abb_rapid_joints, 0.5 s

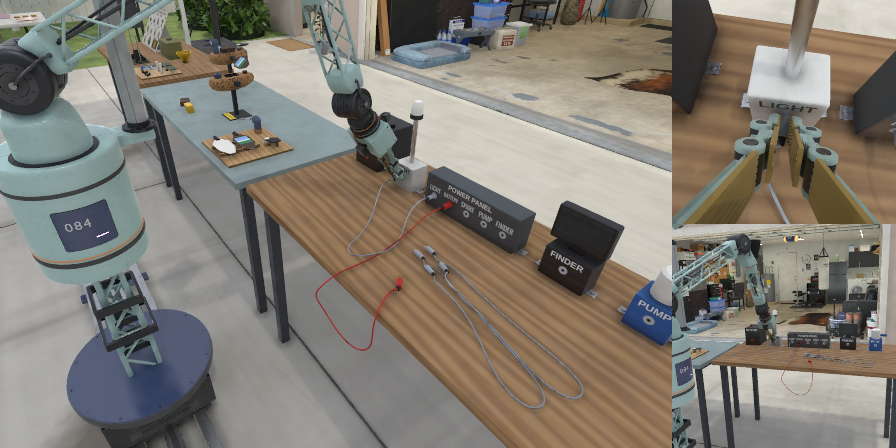R joints -71 58 104 -34 -19 17, 286 911 68, 1 57 -82, 100 -1 0, 11. Torso joints 248. Base. Camera 1209 23 742, -67 47 -57, 57 82 0
MoveAbsJ [-70.6,58.2,104.2,-34.0,-18.9,16.9], vmax, fine, tool0;
g_MoveTo 11.3;
Set_torso [247.9];
Set_base [0.0,0.0,0.0];

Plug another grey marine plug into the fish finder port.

MoveAbsJ [-70.4,58.2,104.1,-35.3,-18.8,18.0], vmax, fine, tool0;
g_MoveTo 25.6;
Set_base [-0.1,0.0,0.0];
